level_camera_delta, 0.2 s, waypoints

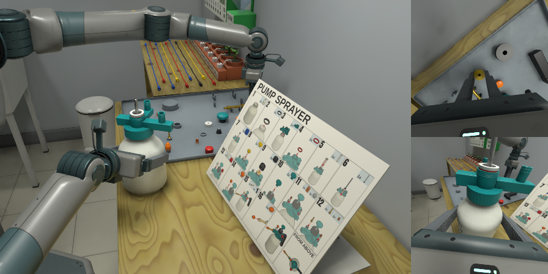R -168 500 755, 27 42 87, 95 0 -30, 117. L 170 566 1145, 0 100 0, -25 0 -97, 31. Base. Camera 593, 0 51 86, 100 0 0

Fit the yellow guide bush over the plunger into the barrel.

R500500500500499501490 L493472492500501500496 B500500500
